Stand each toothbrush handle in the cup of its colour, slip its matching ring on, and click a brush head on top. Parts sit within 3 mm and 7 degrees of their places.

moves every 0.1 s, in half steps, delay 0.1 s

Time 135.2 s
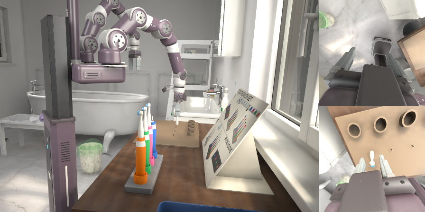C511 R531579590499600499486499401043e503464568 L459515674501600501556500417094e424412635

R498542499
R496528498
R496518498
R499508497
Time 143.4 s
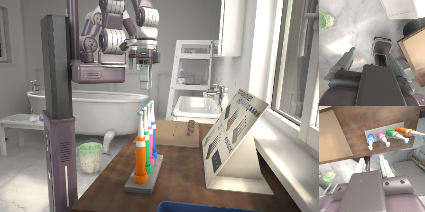C511 R485521460500600500483500401043e462413501 L459515674500600501556500417094e424412635

R457488506e481486513
R477494502e493488501 Le503498504
R493498501
hold
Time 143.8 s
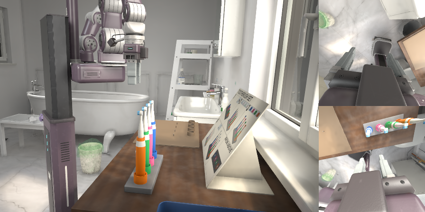C511 R479519461500600500483500401043e459410502 L459515674500600500556500417094e424411636

hold
hold
hold
hold
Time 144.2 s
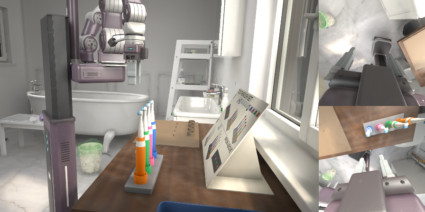C511 R480519461500600500483500401043e459410502 L459515674500600501556500417094e424411636

hold
hold
hold
hold
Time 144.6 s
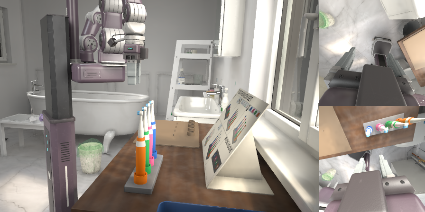C511 R480519461500600500483500401043e459410502 L459515674500600501556500417094e424411636

hold
hold
hold
hold
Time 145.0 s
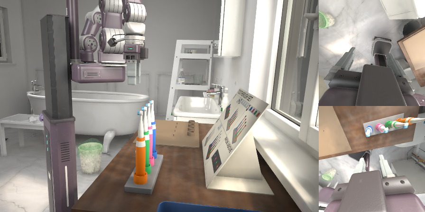C511 R480519461500600500483500401043e459410502 L459515674501600501556500417094e424411636

done
